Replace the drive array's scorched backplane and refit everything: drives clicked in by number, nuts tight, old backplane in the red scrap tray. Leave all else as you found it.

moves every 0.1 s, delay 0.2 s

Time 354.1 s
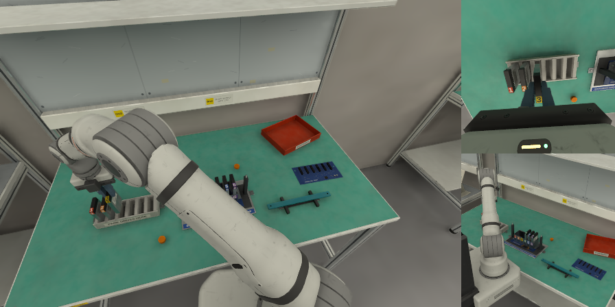C547 R395660351505600501597495524013e464558308

R501499500
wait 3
R499508500
R499517500500500499500
R499524500
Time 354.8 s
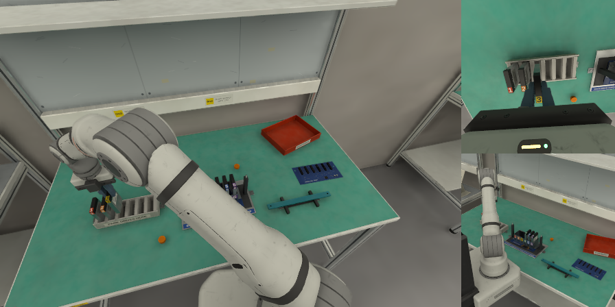C547 R396660351505600501597495524013e464558308

R499525500
R500519500
R499512500
R499505500
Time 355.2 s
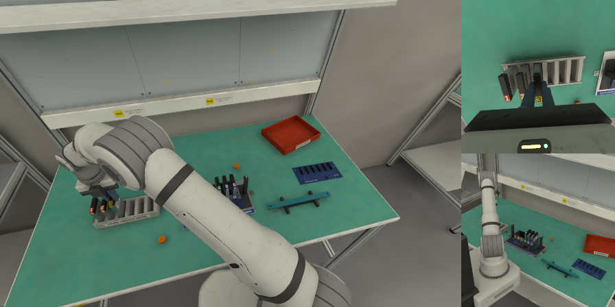C547 R395670351506600501597494524013e461563310

hold
hold
R499502499500500501510
R499502499500500501506
hold
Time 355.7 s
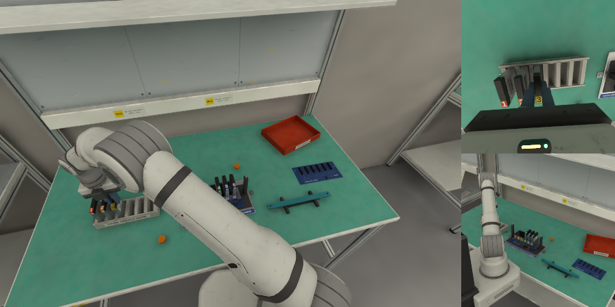C547 R395673351506600501597493524013e460565310

R500501500
R501493500
R500482500
R500469500
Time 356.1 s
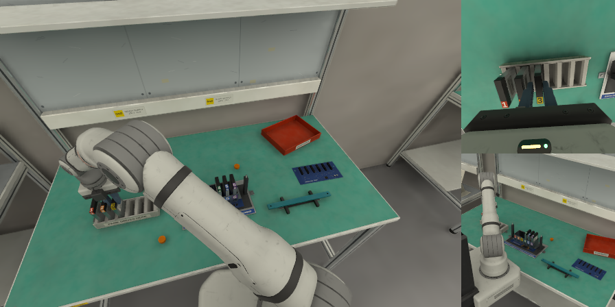C547 R395673351506600501597494524019e460565310

R501457500
R511455501
R527463504
R540478507
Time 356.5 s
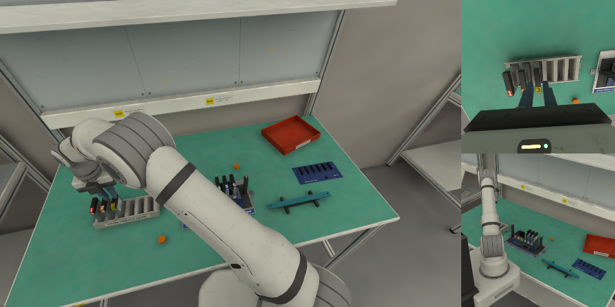C547 R395661351505600501597494524019e463559308

R547493508500500501500
R550503508
R551506508
R551506508499500500500
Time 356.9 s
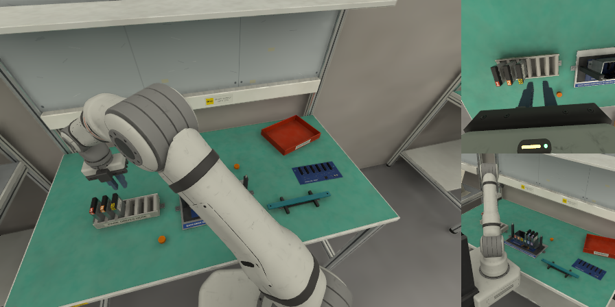C547 R410651353505600501597495524019e475545307

R551506508
R551507509500500501500
R551507509
R551506508
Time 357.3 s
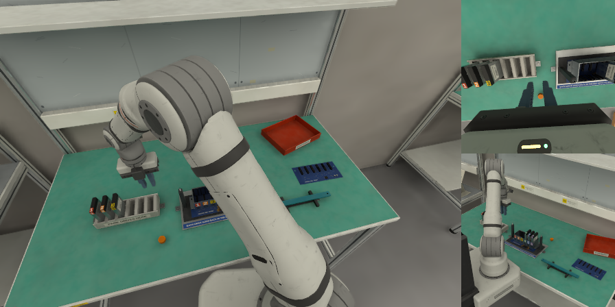C547 R433653357504600500597496524019e486537308

R551506508500500500500
R551507508
R551506509500500500500
R551506509500500500500
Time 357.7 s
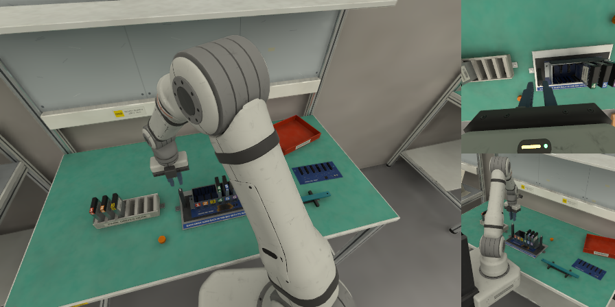C547 R458657361502600500597498524019e500531310

R551506508500500501500
R545506507
R535504506
R521503503
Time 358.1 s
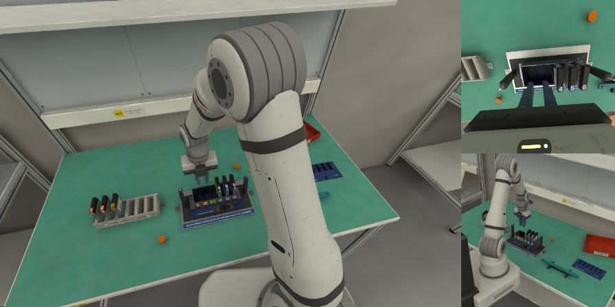C547 R477659364501600500597499525019e508529312

R509501501
hold
hold
hold
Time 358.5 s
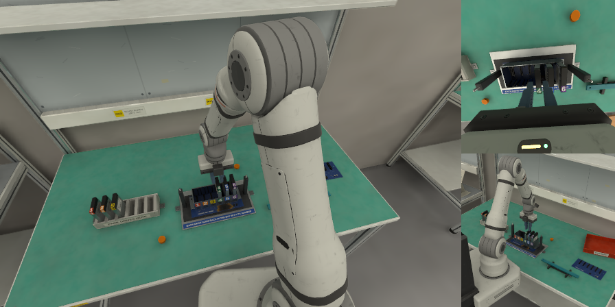C547 R488660366501600500597499525019e513529313

hold
R500506500
R500512500499500500500
R500517500
R500519500
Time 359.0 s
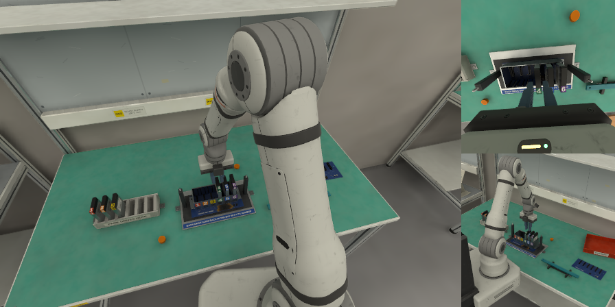C547 R488661366501600500597499525019e512529314

R500513500
R500504500
hold
R500499499500500500481
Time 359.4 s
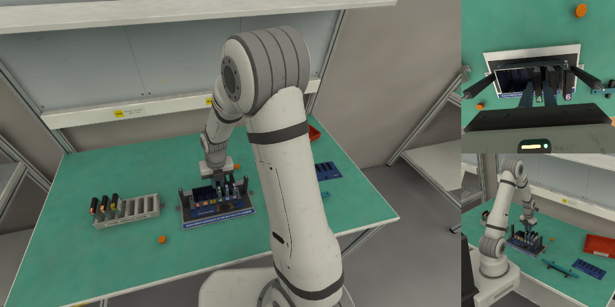C547 R488668366501600499597499525019e510532318

hold
R500500500
hold
hold
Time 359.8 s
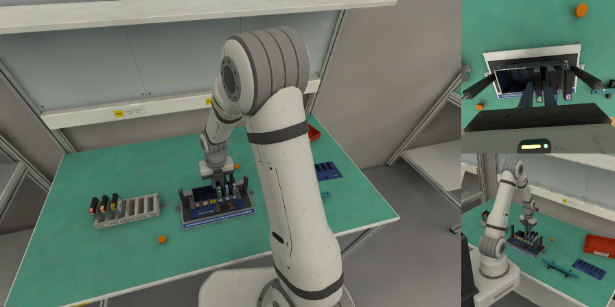C547 R488668365501600499597499525018e510532318

hold
R500499500
R499493500
R499486500
R500481500
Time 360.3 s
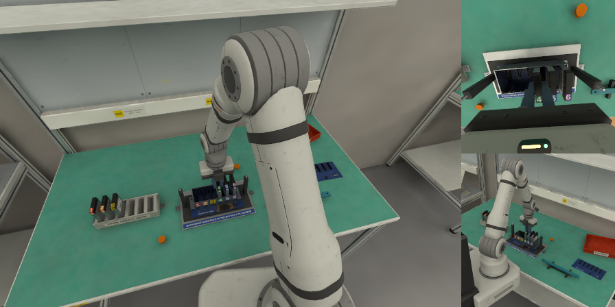C547 R488668365501600499597499525013e510532318

R500479500
R500473500
R500464500
R498455499
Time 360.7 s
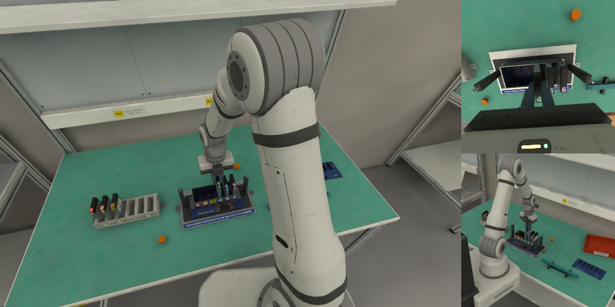C547 R488660366501600499597499525013e512529313

R493449498
R478455496
R463467495
R452484493500500499500
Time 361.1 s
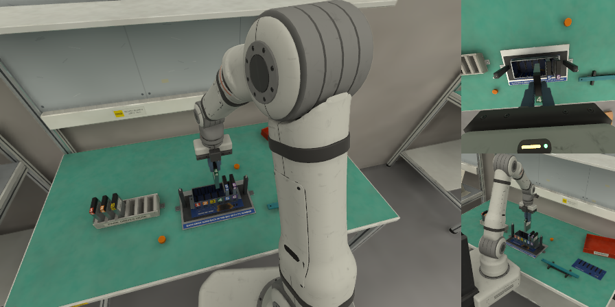C547 R485640365501600499597499524013e517523302

R447496492
R446502492
R446504492501500500500
R445504491501500499500
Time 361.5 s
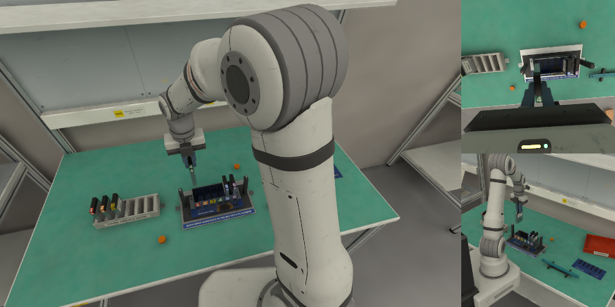C547 R464634362502600499597498524013e511523300

R445503491
R445503491
R446504492500500500500
R446504491
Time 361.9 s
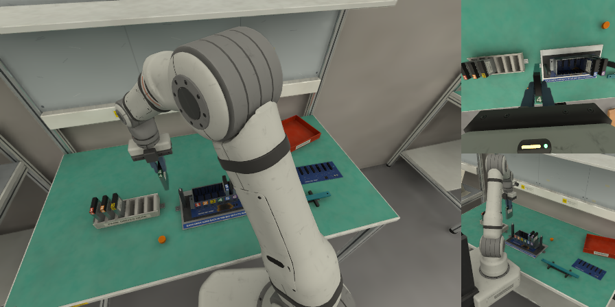C547 R440636359504600500597496524013e498529302

R446505491
R448510492500500500500
R452519493
R465534495501500500500
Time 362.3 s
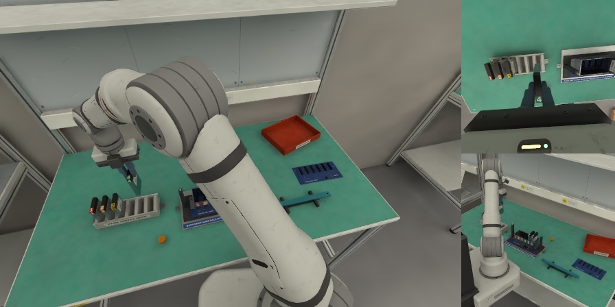C547 R417638355505600500597495524013e484537305

R480544497
R493541499
R500531501
R502517501
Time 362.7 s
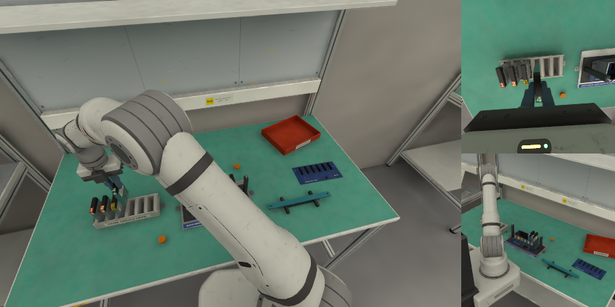C547 R403654353505600501597495524013e471549307

hold
hold
hold
R501507499499500499500
R502516498
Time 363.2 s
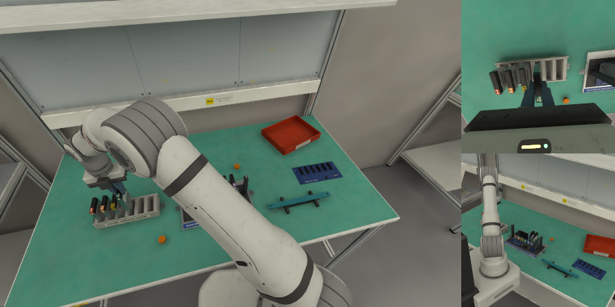C547 R404660353505600501597495524013e468553309

R501523499499500499500
R500525500
R499520500
R499512499
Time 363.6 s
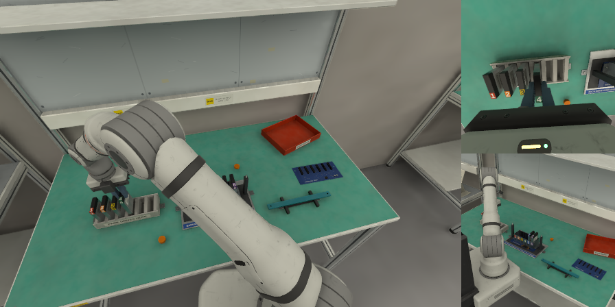C547 R404666353506600500597494524013e466556310

R499504499
hold
hold
R500501500500500500510
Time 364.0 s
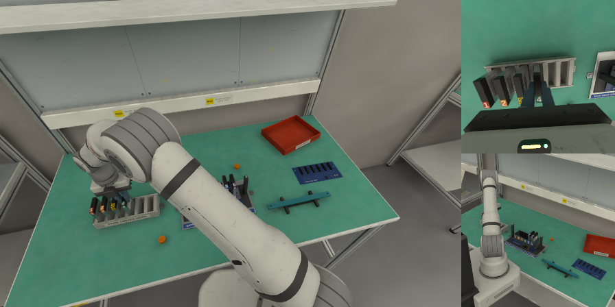C547 R404673353506600500597494524013e464560311

R500501500500500500506
hold
hold
R500493500
R499482500
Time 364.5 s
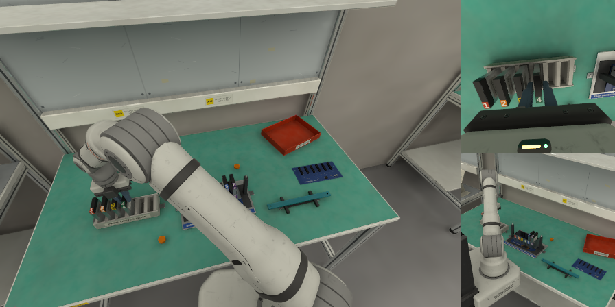C547 R404673352506600500597494524022e464560311

R499470500
R501458500
R510455502
R525461504499500501500
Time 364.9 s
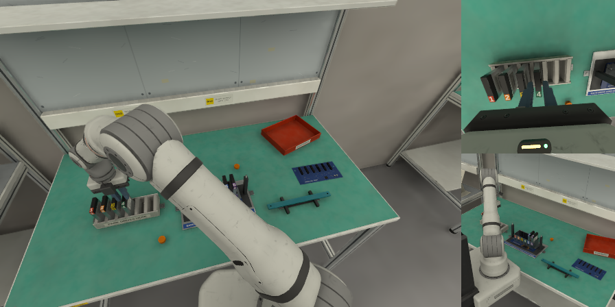C547 R403666353506600500597494524019e466557310

R538476506
R546492508
R550502508500500500500
R551506508
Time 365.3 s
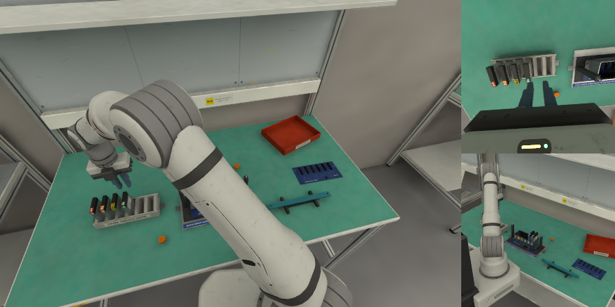C547 R413650354505600499597495524019e476545308

R551506508500500501500
R550507509
R550507509
R551507508500500500500
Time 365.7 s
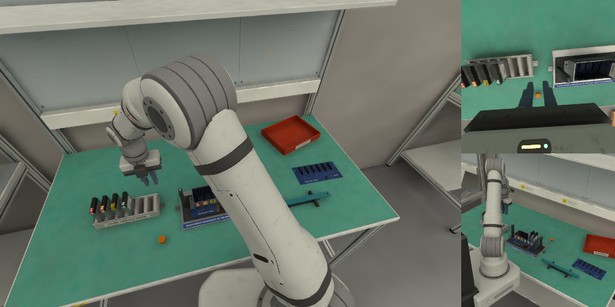C547 R435652358504600499597496525019e488536308

R551507508
R551506508500500501500
R550507508
R551507508
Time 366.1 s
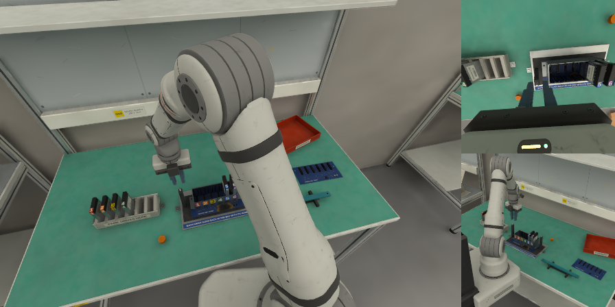C547 R457655361503600499597497525019e499532310

R551507508500500500500
R550506509
R544505507
R534505505500500500500
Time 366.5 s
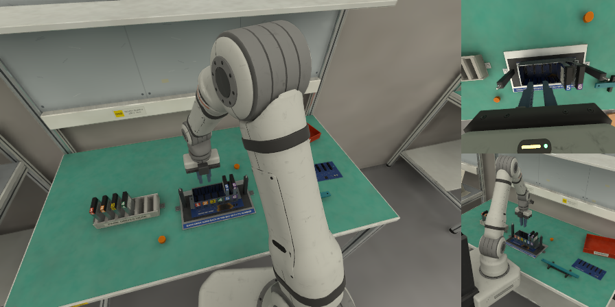C547 R479658365502600499597499525019e509529312

R521503503
R509501501
hold
hold
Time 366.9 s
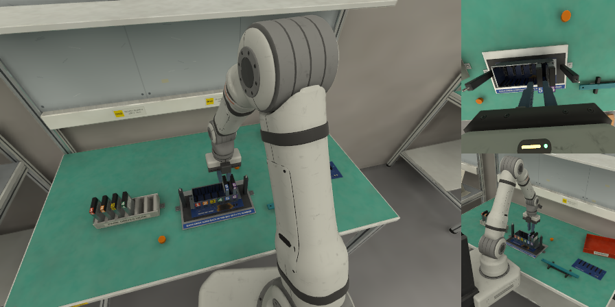C547 R495660367501600499597500525019e516528313

hold
R500506501501501500500
R500512501
R500518501501500500500
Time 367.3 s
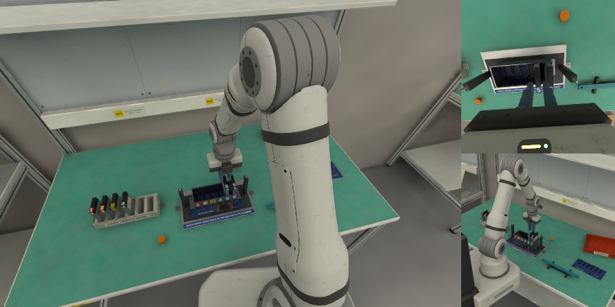C547 R495660367501600499597499525019e516528313

R500519501
R500513500
hold
hold
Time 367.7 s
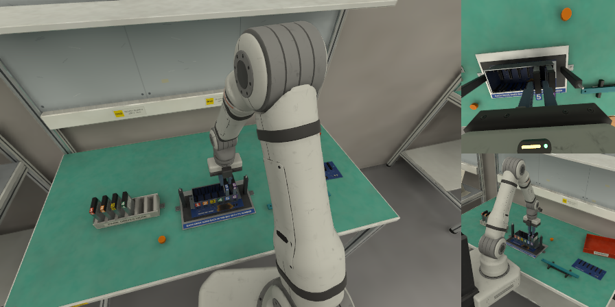C547 R495667367501600500597499524019e514531318

R500499500500500500481
hold
hold
hold
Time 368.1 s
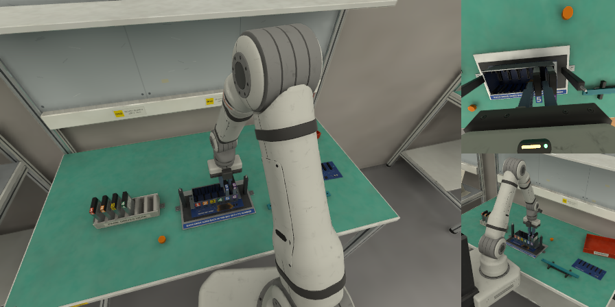C547 R495668367501600500597499524019e514532319

R500499500
R500493500
R500486500
R501481499
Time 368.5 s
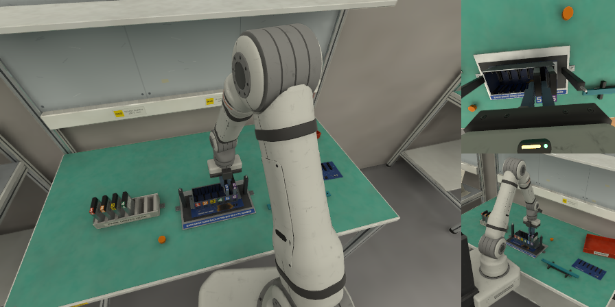C547 R495668367501600500597499524013e514532319

R500480499
R500473500
R500465500
R498456499
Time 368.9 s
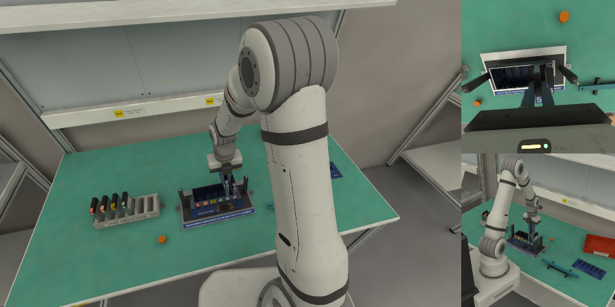C547 R495660367501600500597499524013e516528314

R493450498
R480455496
R465466494
R453482493
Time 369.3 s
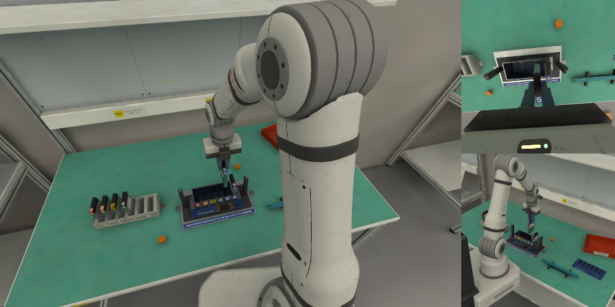C547 R492640367501600501597499524013e520522302

R448495493
R446502492500500499500
R446504491
R445504491
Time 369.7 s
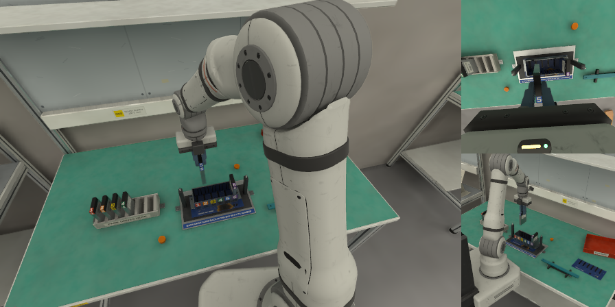C547 R469634364503600501597497524013e511523300

R446504492500500500500
R446504492
R445504492500500500500
R446503492
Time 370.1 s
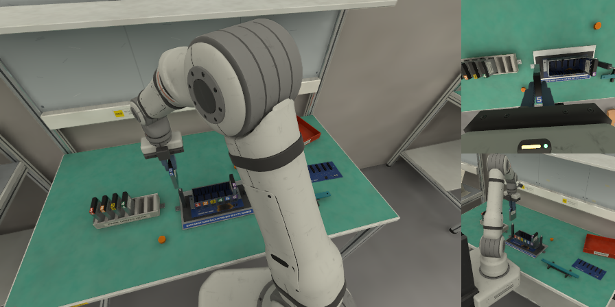C547 R448636360504600501597496524013e502527302

R447504492501500500500
R448511492
R453520493500500499500
R466534496
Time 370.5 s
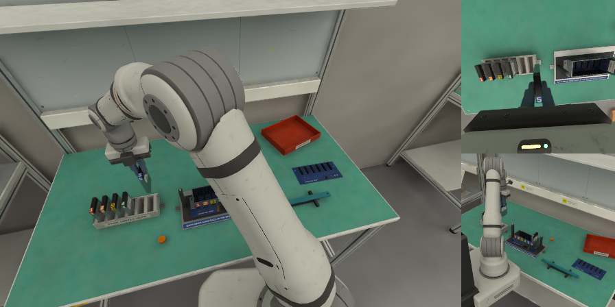C547 R425638357504600501597495524013e488534304

R481545498
R494542500
R500531500
R502516500
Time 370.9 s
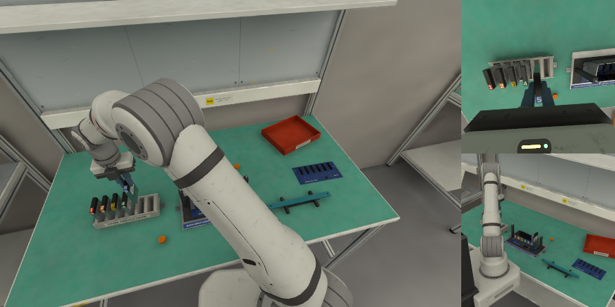C547 R412654355506600501597494524013e475546308

hold
hold
hold
R500508499
R500516499
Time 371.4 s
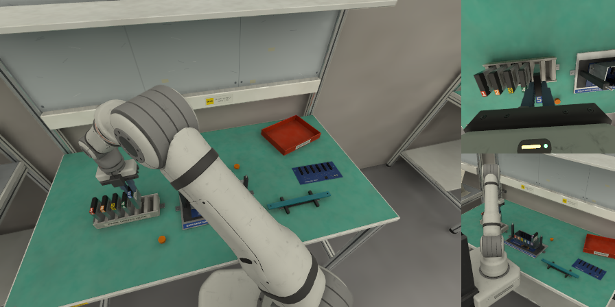C547 R412660355505600501597495524013e473549310

R499523499
R499524500
R499519499
R499511500
